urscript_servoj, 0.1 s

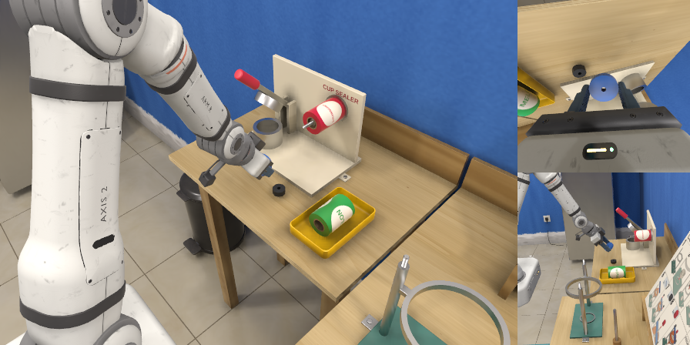R joints -27 22 129 12 -10 15, 540 231 91, 57 24 -79, -7 97 25, 53. Torso joints 449. Base. Camera 101 -325 697, 46 59 -67, 75 -66 -6
servoj([-0.4629, 0.3908, 2.2592, 0.2059, -0.1771, 0.2559])
rq_move(133)
set_torso([0.449])
set_base([0.000, 0.000, 0.0000])

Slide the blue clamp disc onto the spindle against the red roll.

servoj([-0.4902, 0.4014, 2.3535, 0.3236, -0.5567, 0.1360])
rq_move(155)
